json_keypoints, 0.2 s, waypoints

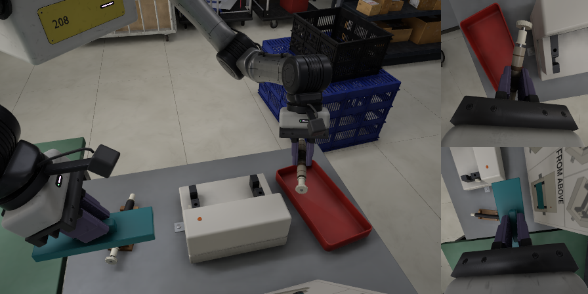R 432 -317 227, 30 30 -91, 71 -71 0, 13. L 595 65 122, 24 -31 -92, -92 -37 -11, 16. Base. Camera 713 -423 583, -41 62 -67, 84 55 -1
{"right": {"points": [396.7, -352.9, 335.6, 420.5, -305.4, 226.7, 444.0, -328.9, 226.7]}, "left": {"points": [566.3, 103.1, 232.4, 578.1, 58.6, 120.1, 611.5, 72.1, 124.1]}, "base": [0.0, 0.0, 0.000]}

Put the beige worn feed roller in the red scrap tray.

{"right": {"points": [394.9, -352.4, 335.5, 424.7, -309.8, 226.9, 438.9, -324.4, 227.0]}, "left": {"points": [578.5, 114.6, 231.7, 602.1, 75.7, 120.2, 619.2, 86.0, 122.0]}}
